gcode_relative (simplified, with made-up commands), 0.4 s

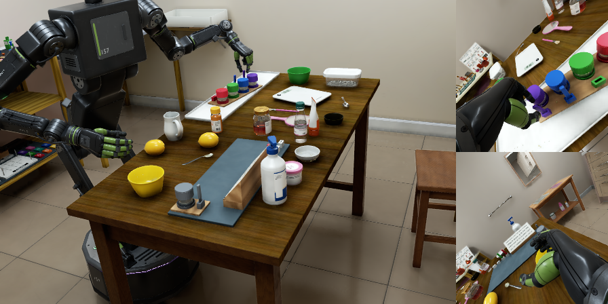R 379 -221 913, 41 88 -26, 91 -42 0, 66, tips 15 6 124, 21 87 125, 4 87 125, -12 87 122, -27 88 110. L 109 699 838, 4 0 -100, -100 -4 -4, 11, tips 15 -28 124, 15 -65 126, 7 -44 73, -10 -40 66, -21 -40 59. Base. Camera 1545 -991 1514, -61 65 -45, 75 65 -9

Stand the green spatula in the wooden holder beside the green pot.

T1 G91 G1 X0.0 Y0.0 Z0.0 A0.0 B0.0 C0.0 S66.5
T2 G91 G1 X16.7 Y-16.6 Z31.9 A0.0 B0.0 C0.0 S14.1
T2 M100 (thumb) 0.0 1.4 0.0
T2 M100 (middle) 0.0 0.0 1.7
T2 M100 (little) -0.4 1.1 0.8
